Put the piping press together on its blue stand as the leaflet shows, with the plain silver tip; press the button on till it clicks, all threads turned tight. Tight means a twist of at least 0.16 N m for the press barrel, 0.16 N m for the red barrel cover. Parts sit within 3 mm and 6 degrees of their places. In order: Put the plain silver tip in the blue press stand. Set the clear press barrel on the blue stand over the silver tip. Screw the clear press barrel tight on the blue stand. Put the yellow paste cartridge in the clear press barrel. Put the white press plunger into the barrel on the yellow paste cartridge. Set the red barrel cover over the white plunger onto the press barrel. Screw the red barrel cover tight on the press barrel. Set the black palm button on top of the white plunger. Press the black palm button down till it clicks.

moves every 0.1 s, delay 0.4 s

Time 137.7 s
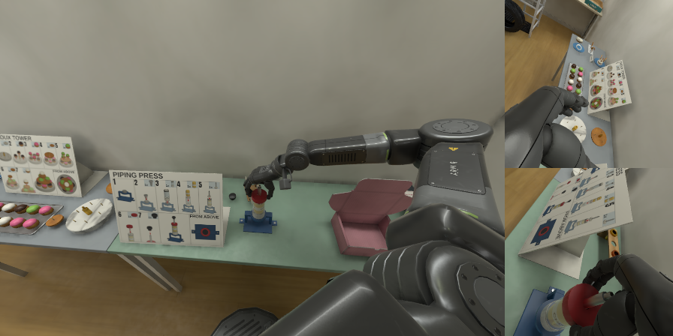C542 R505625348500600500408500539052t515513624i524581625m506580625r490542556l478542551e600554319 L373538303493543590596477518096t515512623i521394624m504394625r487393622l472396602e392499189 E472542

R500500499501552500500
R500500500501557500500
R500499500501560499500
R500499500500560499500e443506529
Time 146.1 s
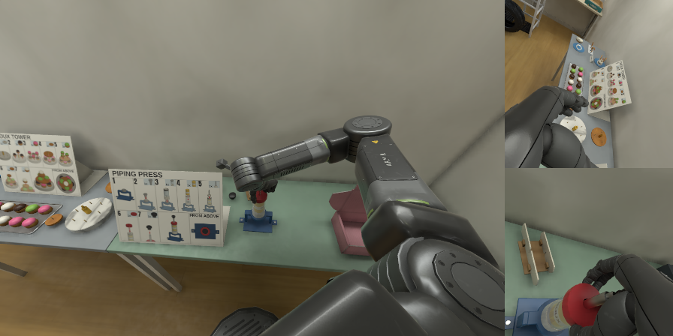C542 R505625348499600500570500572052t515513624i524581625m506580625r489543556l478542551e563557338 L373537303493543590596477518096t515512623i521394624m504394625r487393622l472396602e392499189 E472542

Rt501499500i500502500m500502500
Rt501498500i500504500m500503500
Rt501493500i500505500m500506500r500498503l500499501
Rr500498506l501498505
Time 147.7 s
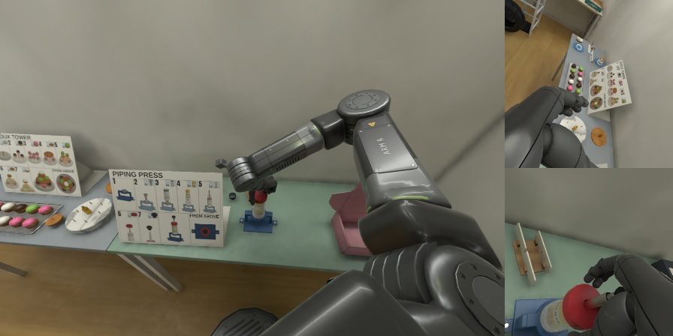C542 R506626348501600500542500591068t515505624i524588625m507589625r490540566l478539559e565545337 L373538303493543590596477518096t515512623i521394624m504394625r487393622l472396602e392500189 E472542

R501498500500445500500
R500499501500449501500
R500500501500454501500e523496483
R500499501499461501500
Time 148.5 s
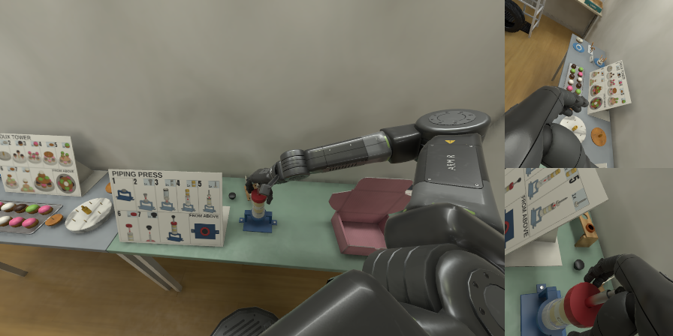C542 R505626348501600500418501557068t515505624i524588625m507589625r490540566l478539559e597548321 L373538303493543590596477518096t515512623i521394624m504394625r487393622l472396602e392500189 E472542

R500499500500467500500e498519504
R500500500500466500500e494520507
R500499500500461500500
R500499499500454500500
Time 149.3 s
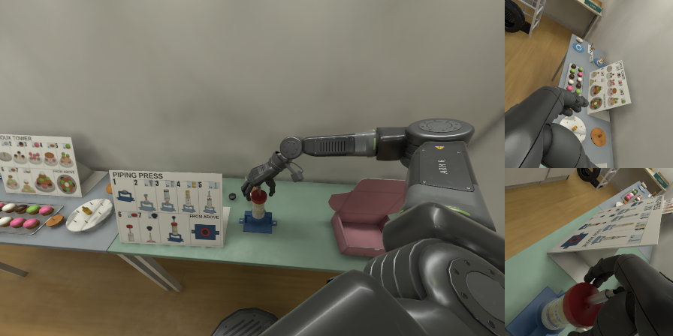C542 R506626348501600501405501470068t515505624i524588625m507589625r490540566l478539559e593555325 L373539303493543590596477518096t515512623i521394624m504394625r487393622l472396602e391500189 E472542

R500499499499440500500
R500499499500440499500
R501499499500440499500e455497512
R501500500501440499500
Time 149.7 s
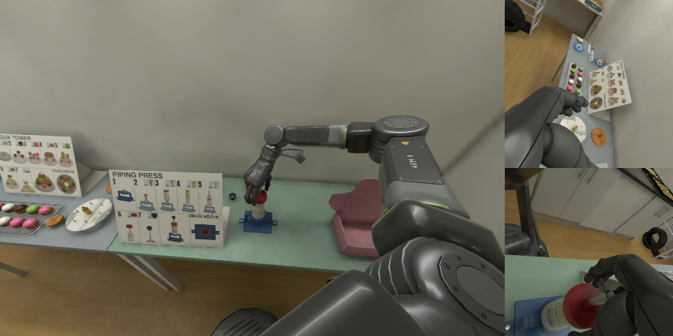C542 R505626348500600501451501413068t515505624i524588625m507589625r490540566l478539559e577557334 L373538303493543590596477518096t515512623i521394624m504394625r487393622l472396602e392500189 E472542

R501499500501443499500t500505500i500495500m499495500e464492506
R501499500501449499500t500506500
R501498500500460499500i500495500m500495500
R501500500500478500500t500505500i500495500m500495500
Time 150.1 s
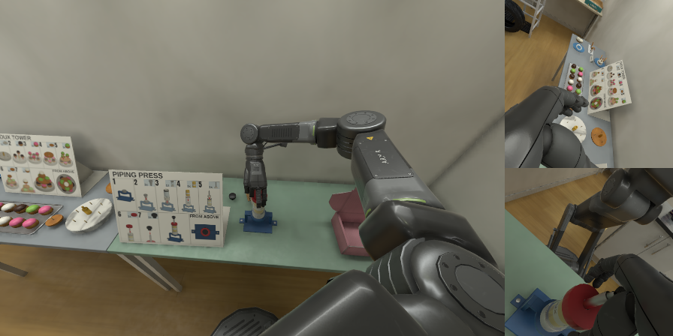C542 R505626348500600500527500404068t515505624i524588625m507589625r490540566l478539559e560556339 L373538303493543590596477518096t515512623i521394624m504394625r487393622l472396602e392500188 E472542

R501500499500497500500t500504500i500495500m500495500
R501500500501518500500t500504500i499500500m500495500
R501500500501535500500t500506500i499497500m500498500e514502500
R501500500500549500500t501515499i499493500m500495499r500500497l501500498
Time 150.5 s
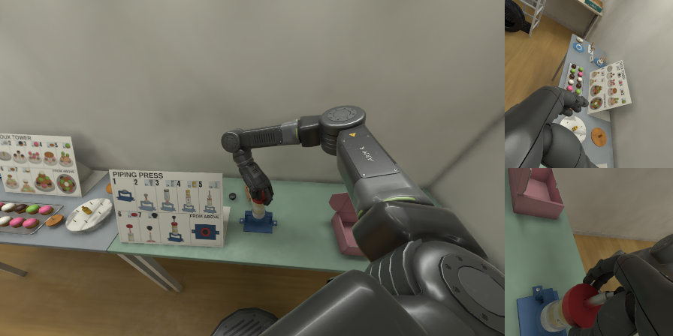C542 R506626348500600500573500431057t515511624i524582625m506583625r490540566l478539559e553555340 L373538303493543590596477518096t515512623i521394624m504394625r487393622l472396602e392500189 E472542

R501499500500556500500t502522497i499488499m500491498e532503495
R501500500500560501500m500490498r500500497l501500497
R501500499501560501500t502522496i499487498m500489498r500500497e546500489
R501500499500559501500l501500498
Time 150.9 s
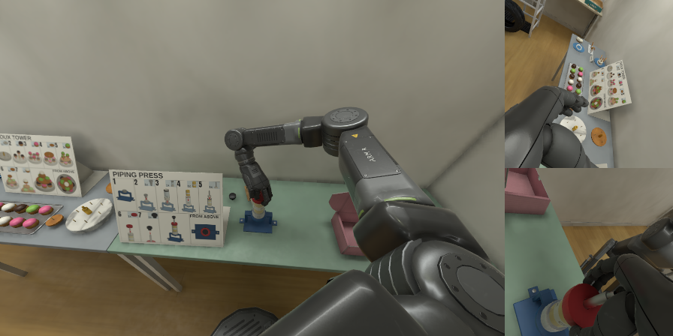C542 R505626348501600501542500409054t515512624i524581626m506581625r490540565l479539559e557556339 L373538303493543590596477518096t515512623i521394624m504394625r487393622l472396602e392500189 E472542

R501499499500559500500r500500497l500500498
R501499499500559500500e549499479
R501499499501559500500r500501497l500500498
R501500499501558501500e542493474
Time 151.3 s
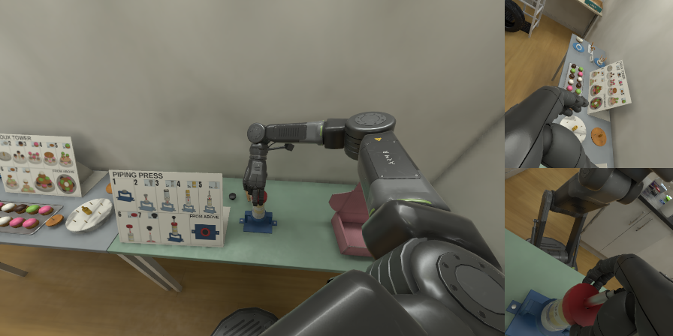C542 R505626348500600501466501406052t515513624i525580625m506581625r490540561l479540556e573556335 L373538303493543590596477518096t515512623i521394624m504394625r487393622l472396602e392500189 E472542

R501500499501555501500r500501498l500501498
R501499499501548500500
R501499499500541500500
R500500499500536500500t503522497m500489498r500501499l500501499
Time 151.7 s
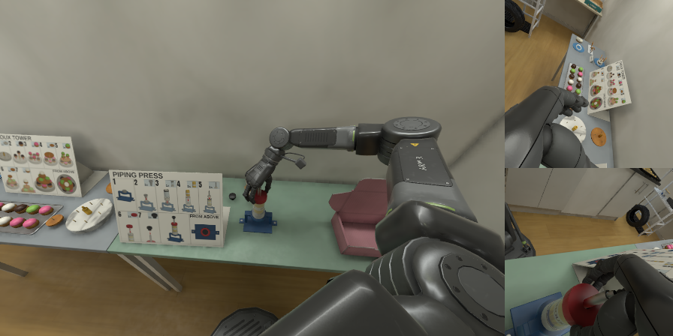C542 R505626348501600500410501456052t515513624i525581625m506581625r490541558l479540553e590556327 L373538303493543590596477518096t515512623i521394624m504394625r487393622l472396602e392500189 E472542

R500500499500535500500
R500500499501535499500e507507494 Le500501500
R500500499500535500500r499501499l500501499
R500500499500537500500
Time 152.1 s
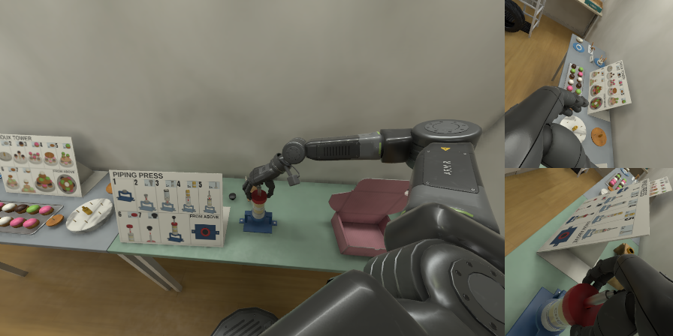C542 R505627348500600500401500513052t515514624i525581625m506581625r490541557l478541552e598554321 L373539303493543590596477518096t515512623i521394624m504394625r487393622l472396602e392500189 E472542

R500500499500541499500
R500500499501545499500
R500500499501551499500
R500500500501556500500
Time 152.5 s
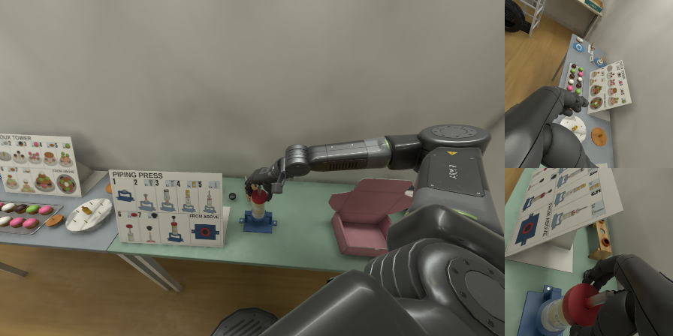C542 R505626348500600500417500556052t515514624i525581625m506581625r490543556l478542551e600556320 L373538303493543590596477518096t515512623i521394624m504394625r487393622l472396602e391500189 E472542

R500500500500559500500
R500500500500559499500
R500500500500560499500t504522496i498488499e443509526
R500500500500560498500e442504522
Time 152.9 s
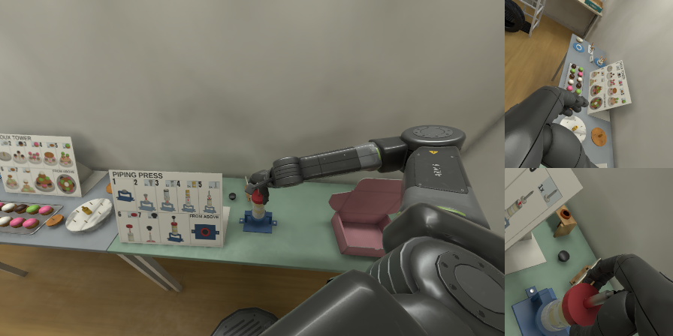C542 R505626348500600500467500595052t515514625i525581625m506581625r490543556l478542551e591559326 L373538303493543590596477518096t515512623i521394624m504394625r487393622l472396602e391500189 E472542

R500500500500560498500e443492517
R500500499500560498500t502519497i498490499m500492498e447479513 Le499499500
R500500500500554499500t500507500i499496500m500497500e456472508 Le500500500
R500500500500546499500t499500500i500501500m500501500e466473504
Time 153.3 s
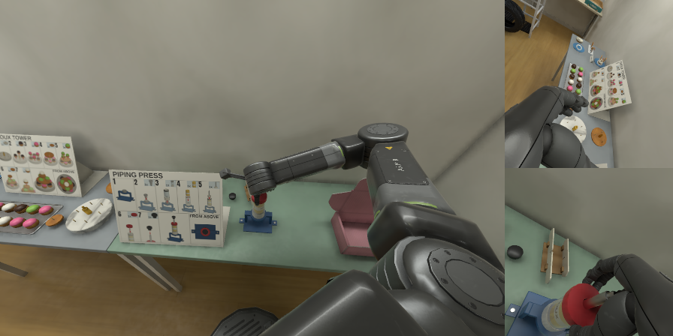C542 R505626348499600500542501591052t516513625i524580625m506580625r490543556l478542551e572562336 L373538303493543590596477518096t515512623i521394624m504394625r487393622l472396602e392500189 E472542

R501499500499529499500t500499500m500501500 Le501501499
R501499499499514499500t501499500i500502500m500502500
Rt501498500i500502500m500502500
Rt501495500i500505500m500505500r500500501l500500501
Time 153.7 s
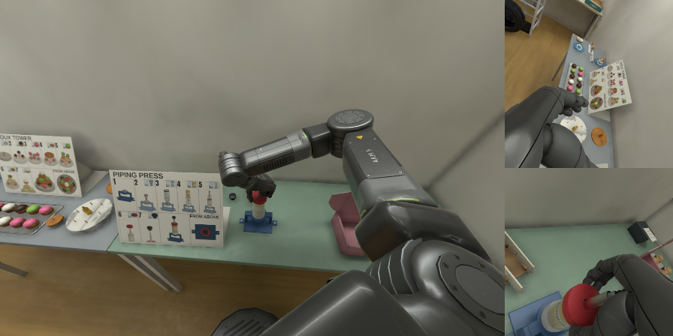C542 R506626348499600501591500541054t515512625i524581626m506581625r490543556l478542551e555553339 L373538303493543590596477518096t515512623i521394624m504394625r487393622l472396602e392500189 E472542

Rt501494500i500505500m500506500r500500503l501498503
Rt500496500m500504500r500499504l501498506
Rr500498507l500499503
R501499500500492500500r500499504l501498503
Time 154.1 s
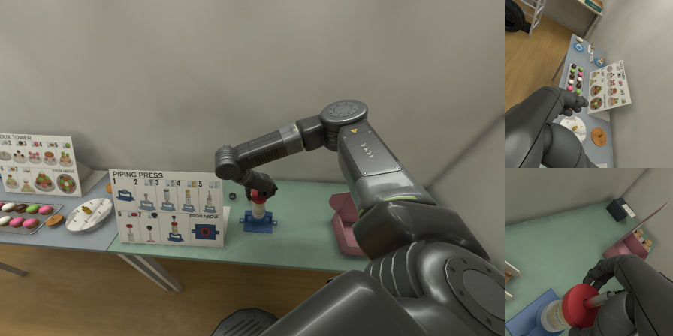C542 R506627348500600500596500529060t515509625i524584626m506584625r490543556l478542551e553552339 L373538303493543590596477518096t515512623i521394624m504394625r487393622l472396602e392500189 E472542

R501499500500478500500r500501503l501498503
R501499500500461500500r500500502
R501499499500449500500r500499503e526489496
R501499499500442500500l500501501
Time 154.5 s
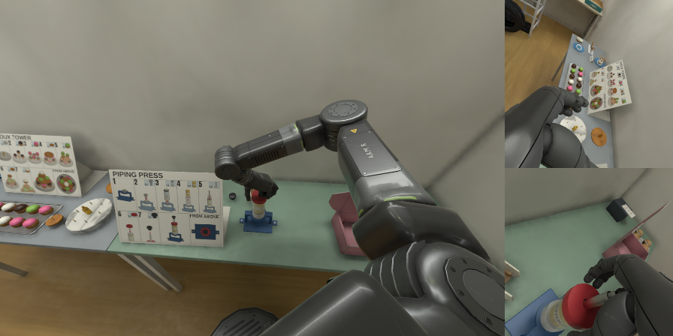C542 R505626348500600500595500532068t516505625i524588626m506588625r490541563l478540556e553551339 L373538303493543590596477518096t515512623i521394624m504394625r487393622l472396602e392500189 E472542

R501499499500439500500e543489489
R501500499500438500500
R501499498500437501500e563506477
R501498499500438501500e570516471
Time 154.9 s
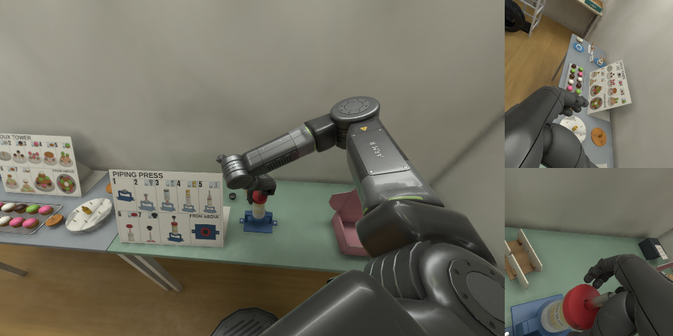C542 R505627348500600500560500580068t515505625i524588626m506588625r490540565l479538559e561548338 L373538303493543590596477518096t515512623i521394624m504394625r487393622l472396602e392500189 E472542

R502499500500439500500
R501500501500443500500
R500499501500450501500
R500499500500456501500
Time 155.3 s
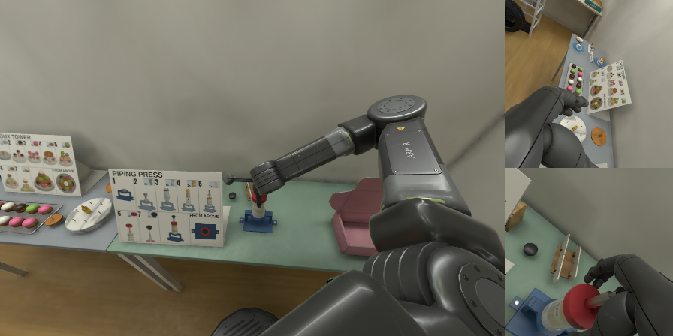C542 R505626348500600500483500599068t515505625i524588626m506588625r490540566l478539559e583549331 L373538303493543590596477518096t515512623i521394624m504394625r487393622l472396602e392500189 E472542

R500499501500460501500t500503500i500497500m500496500e510492491
R500499501500464500500t500509500i500496500m500495500
R500499502500467500500t500504500i500496500m500495500e497493501
R500499501500474500500t499504500i500495500m500495500
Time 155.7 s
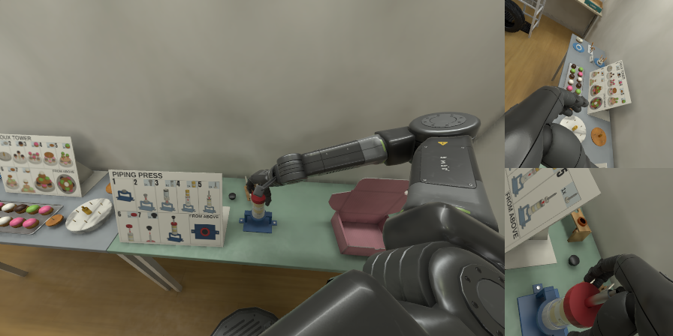C542 R505627347501600500424501565068t515505625i524588626m506588625r490540566l478539559e597551322 L373538303493543590596477518096t515512623i521394624m504394625r487393622l472396602e391500189 E472542

R500499500500485501500t499503500i500496500m501500500
Rt500501500i499500500m500499500
R500499499t500508499i499497499m500496499r500500499l501500499
Rt501517498i499492499m499491498r500500497l501500497
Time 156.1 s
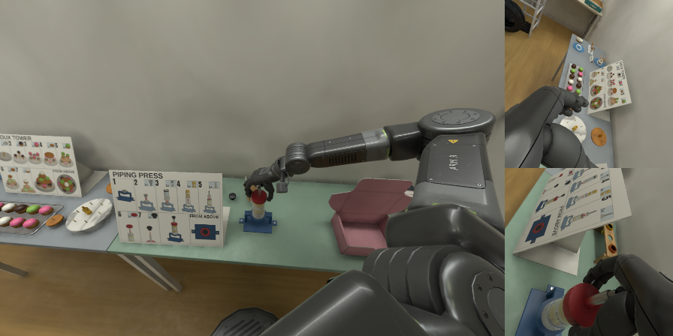C542 R506627348501600500404501527057t515511625i524583626m506583625r490540566l478539559e597548321 L373538303493543590596477518096t515512623i521394624m504394625r487393622l472396602e392500189 E472542

Rt501521497i499489499m500490498
Rt501519497m500490498r500500497
Rt501522496i499488499m500488498r500500497l501500498
R499499499l501501498
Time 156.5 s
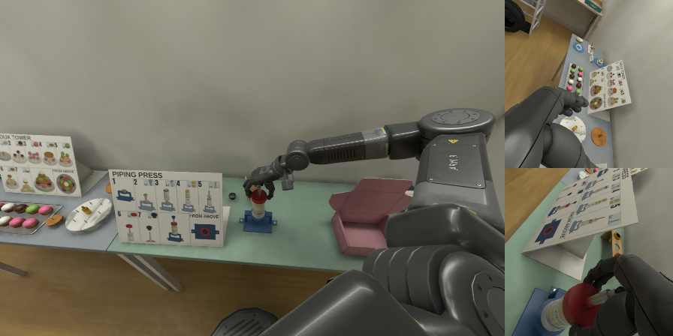C542 R505626348500600500403500522054t515513624i523582625m506582625r490540565l479539558e597548321 L373538303493543590596477518096t515512623i521394624m504394625r487393622l472396602e392500189 E472542

Rr500500497l500500498
Rt500520497i500489499m500489498l500500498
Rt500519497i500490499m500490498r500501497l500500498
Rt500518497i500491499m500491498l500501498
R499499499500501500500i499491499r500501498e500504500
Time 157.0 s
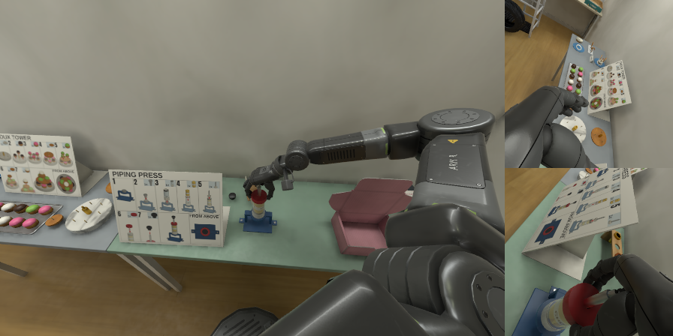C542 R505626348500600500403500522052t515513624i523581625m506581625r490540560l479540554e597548321 L373538303493543590596477518096t515512623i521394624m504394625r487393622l472396602e392500189 E472542

R499499499500510500500t501522497i499489499m500489498r500501498l500501499e504508498
R500499499500522500500t501523496l500501499e507514496
R500499499500532500500t503523496r500501499e506521497
R500499499500538500500r500502499e503523499 Le500501500
R500499500500540500500
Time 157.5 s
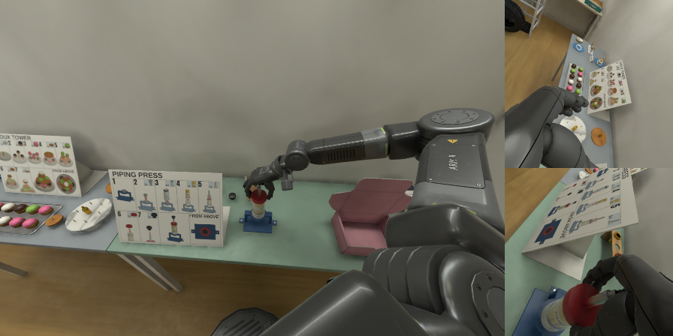C542 R505626348500600500403500524053t514513624i524580625m506581625r490541557l478541552e598549321 L373538303493543590596477518096t515512623i521394624m504394625r487393622l472396602e392499189 E472542

R500499500500538500500
R500499500500534500500
R500499500500531500500t507522497m499487498
R500499500500497500500
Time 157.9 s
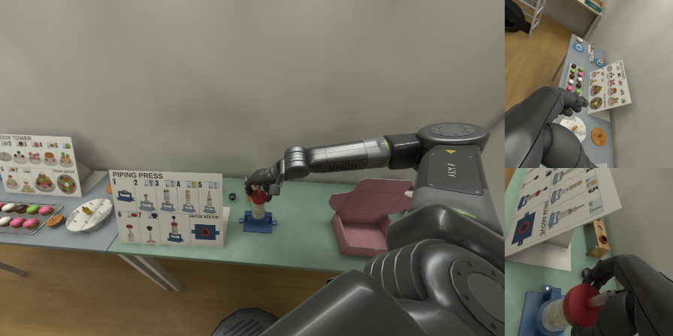C542 R505627348500600500421500561052t513514624i524580625m507581625r490543556l478541551e599557320 L373538303493543590596477518096t515512623i521394624m504394625r487393622l472396602e391500189 E472542

Rt509522497m498487497
Rt511523497
hold
Rt504523496m500489497
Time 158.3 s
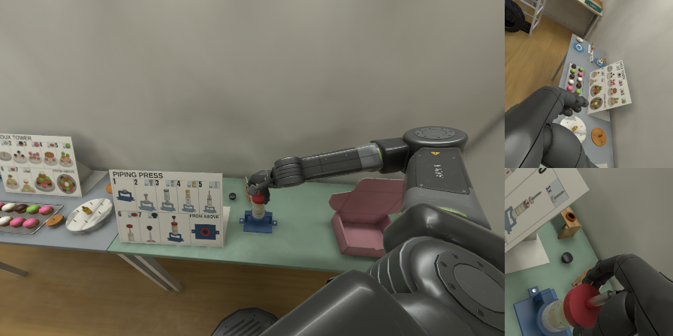C542 R505627348500600500452500588052t509514624i525579625m508582626r490543556l478541551e595559324 L373538303493543590596477518096t515512623i521394624m504394625r487393622l472396602e392500189 E472542

Rt503518497i498491499m500491498
R500499499500500500500t501507500i499497500m500496500
Rt500499500i500501500m499500500
Ri501501500m500501500
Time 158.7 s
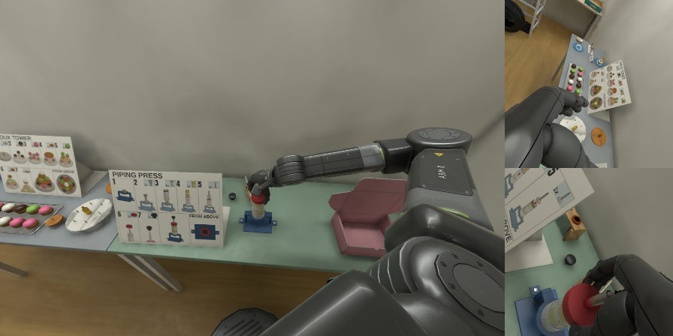C542 R505627348500600500439500579052t516513625i524580626m506581625r490543556l478541551e597559322 L373538303493543590596477518096t515512623i521394624m504394625r487393622l472396602e391500189 E472542

Rt501499500i501502500m500502500
Rt501498500i500502500m500502500
Rt501495500i500505500m500505500r500499501l500500501
Rt500493500i499506500m500507500r500498504l500500503
Rt499495500m500504500l500499503
Rr500499506l501498505
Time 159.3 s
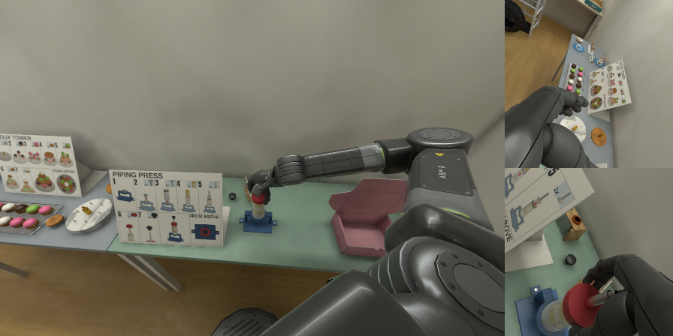C542 R505627348500600500439500579057t516511625i525583626m506584626r490543556l478541551e597559322 L373538303493543590596477518096t515512623i521394624m504394625r487393622l472396602e392500189 E472542

Rr500499505l500499503
R499494500r500500504l500500503
R499486500l500500502
R500472499r500500502
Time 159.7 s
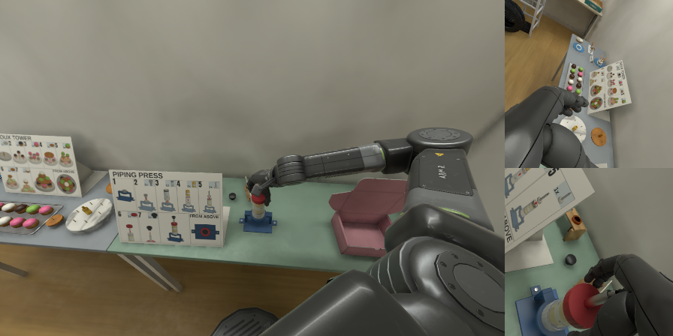C542 R505627348500600500439500579069t515505625i524589626m506589626r490541560l478540555e597559322 L373538303493543590596477518096t515512623i521394624m504394625r487393622l472396602e392500189 E472542

R500461499l501499502
R500452499e505483495
R500452500
R500461500
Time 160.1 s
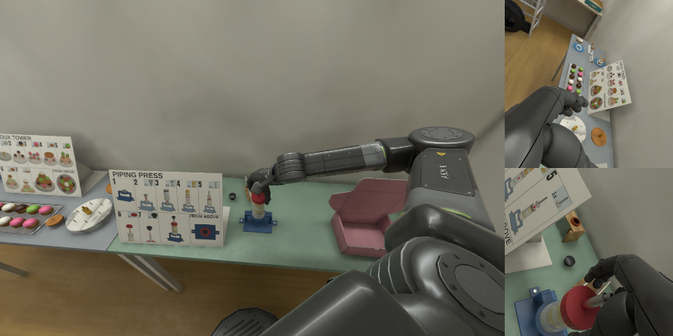C542 R505622348500600500439500579070t515504625i524589626m506589626r490541565l478540558e598557321 L373538303493543590596477518096t515512623i521394624m504394625r487393622l472396602e392500189 E472542

R500474500
R500487500
R500495500
hold
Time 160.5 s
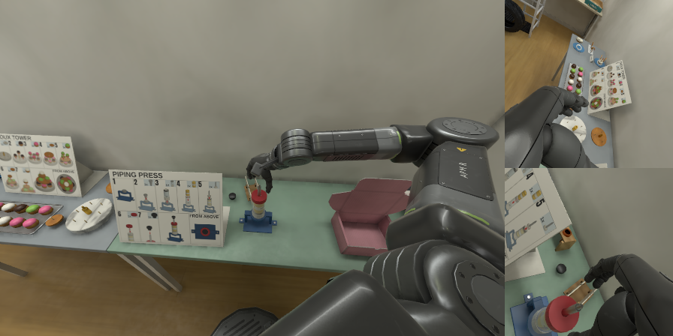C542 R505605348500600500439500579070t515504625i524589626m506589626r490541566l479539559e599552320 L373538303493543590596477518096t515512623i521394624m504394625r487393622l472396602e392500189 E472542

hold
hold
hold
Re499506501
Re500511501
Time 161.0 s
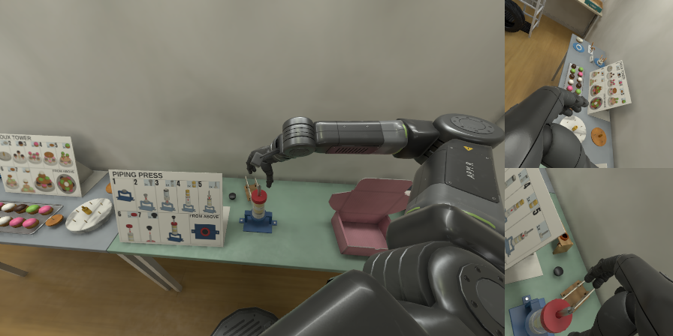C542 R505602348500600500439500579070t515504625i524589626m506589626r490541566l479539559e599551320 L373538303493543590596477518096t515512623i521394624m504394625r487393622l472396602e392500189 E472542

R500499500e499516502
Re499517501 Le500501501
Re499518501 Le500500501
Re500518500
Re497518501
Re496519501
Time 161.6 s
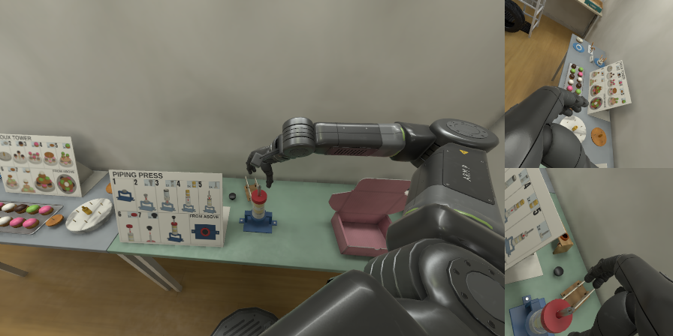C542 R505602348500600500439500579070t515504625i524589626m506589626r490541566l479539559e599556320 L373538303493543590596477518096t515512623i521394624m504394625r487393622l472396602e392500189 E472542

Re496519501
Re497519500
Re496521500
Re494523500
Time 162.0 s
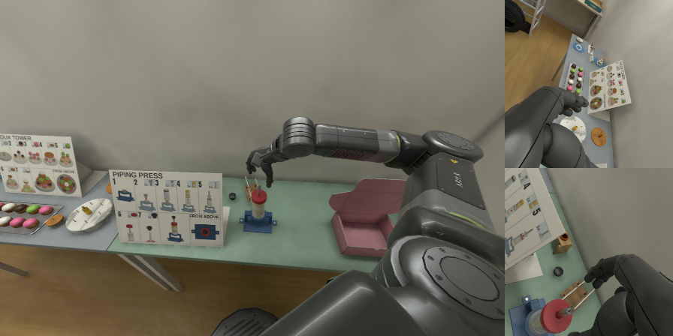C542 R505602348500600500439500579070t515504625i524589626m506589626r490541566l479539559e599563320 L373538303493543590596477518096t515512623i521394624m504394625r487393622l472396602e392500189 E472542

Re493525500
Re493526499
Re490528499
Re487529499
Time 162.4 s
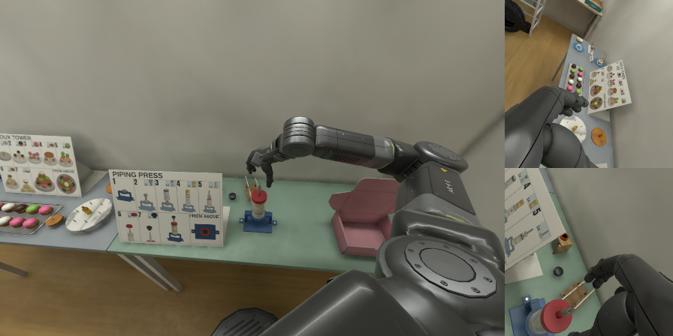C542 R505602348500600500439500579070t515504625i524589626m506589626r490541566l479539559e597571320 L373538303493543590596477518096t515512623i521394624m504394625r487393622l472396602e392500189 E472542

Re487531498
hold
hold
hold
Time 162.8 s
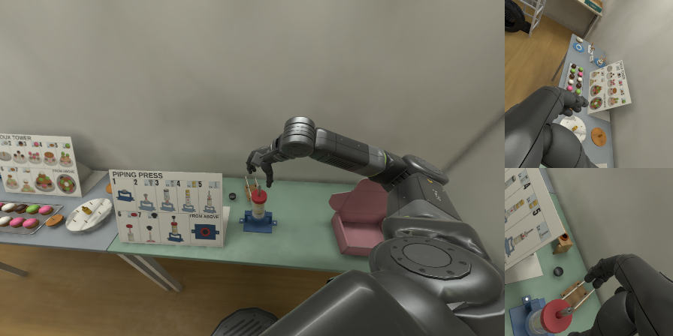C542 R505602348500600500439500579070t515504625i524589626m506589626r490541566l479539559e594581320 L373538303493543590596477518096t515512623i521394624m504394625r487393622l472396602e392500189 E472542

hold
Ri500501500m500498499
Rt500496500i498506500m499484495
Rt500490500i495512500m499468481
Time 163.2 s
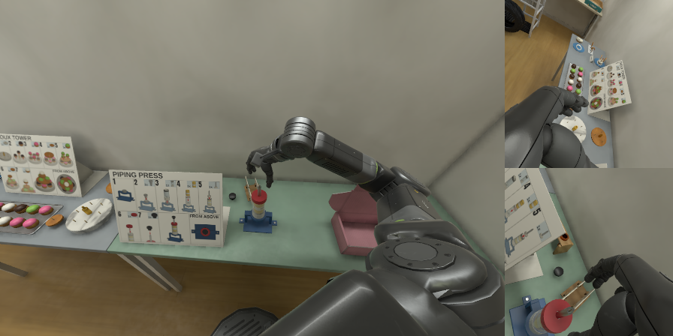C542 R505602348500600500439500579070t515504625i524589626m506589626r490541566l479539559e592586320 L373538303493543590596477518096t515512623i521394624m504394625r487393622l472396602e392500189 E472542

Rt500486499i493513499m500460459
Rt500488498i494509497m501473457
hold
Rm501498489
Rm500499496
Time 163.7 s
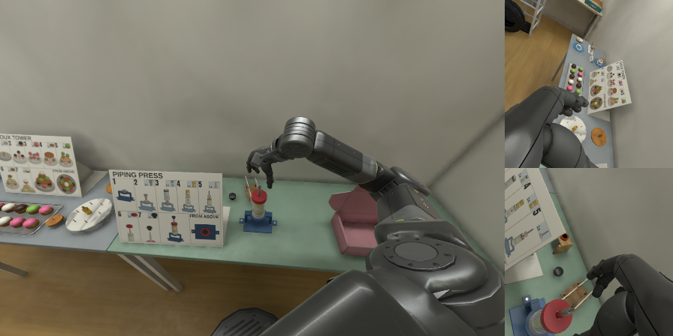C542 R505602348500600500439500579068t515494625i519601625m505555604r490541566l479539559e592586320 L373538303493543590596477518096t515512623i521394624m504394625r487393622l472396602e392500189 E472542

hold
Rm500500499
hold
R500500502t500509501i499498500
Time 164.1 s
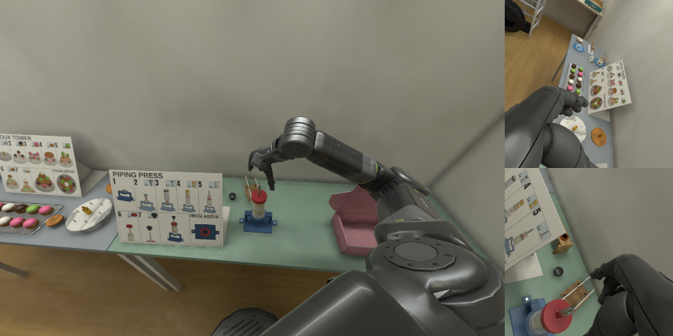C542 R505602348500600500439500579069t515488623i515601625m506543574r490541566l479539559e592586320 L373538303493543590596477518096t515512623i521394624m504394625r487393622l472396602e392500189 E472542

R499503507499498501500t500514501i499492500
R497508515497496503500t500516501i500491500
R494517528493494506500t500514500i500493499
R491525539490492509500t500513500i500492499
R487534544488492512500t500506500i500489500
R485539543488492514500t500505500i500495500
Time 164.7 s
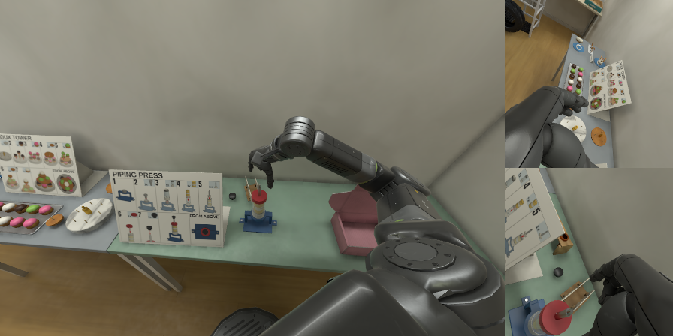C542 R505603350499600499437500578052t515501624i515592626m506544574r490541566l479539559e592586319 L373538303493543590596477518096t515512623i521394624m504394625r487393622l472396602e392500189 E472542

R482545539486494515500i500495500
R480547535486496514500t500503500
R478549531487497513500t501510499i501489499m500500498r500500498l500500498
R477550528489498512500t500502500i500497500m500500499r499500500l500500501
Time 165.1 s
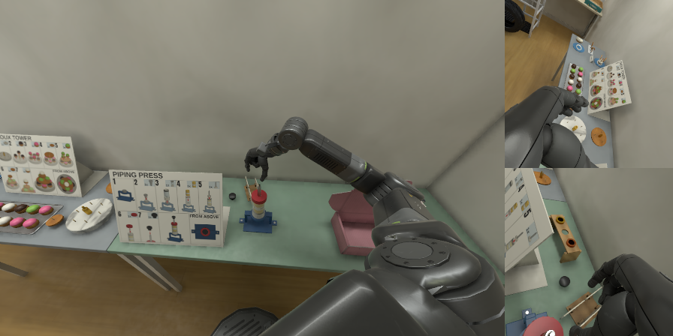C542 R500615365486597483429502571036t515512624i515582626m506544574r490541566l479539559e588592319 L373538303493543590596477518096t515512623i521394624m504394625r487393622l472396602e392500189 E472542

R477551526491499510500t500498500i500501500m500500501l500500501
R476551525493500508500t500495501
R477549522496501506500m500500501r500500501
R478544519497501505500i500501500
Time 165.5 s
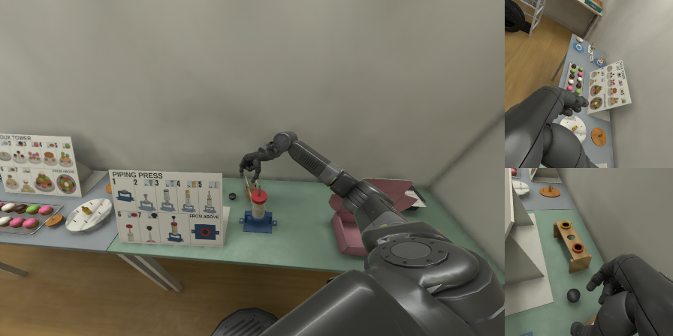C542 R492633376471589465425502566025t515519624i515575625m506544573r490540565l479539558e575602320 L373538303493543590596477518096t515512623i521394624m504394625r487393622l472396602e392500189 E472542

R484534513
R489520508500501501500
R495509503
hold
